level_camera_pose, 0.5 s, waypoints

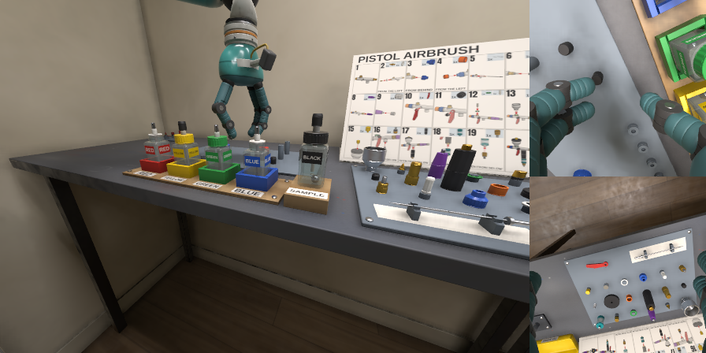R 245 -138 55, 0 100 0, -83 0 56, 126, tips 0 -75 146, 12 74 147, -12 74 147. L -44 38 383, -1 100 -1, -77 -1 -64, 37, tips 0 28 145, 12 -27 146, -12 -27 146. Base. Head 34 20. Camera 121, 0 35 94, 100 0 0
R561465264500600500417500556126t500500500i500500500m500500500 L489509346499600499423499436037t500500500i500500500m500500500 B500500500 E500500

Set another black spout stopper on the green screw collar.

L492518352499600500423499436038t500499500m500500499
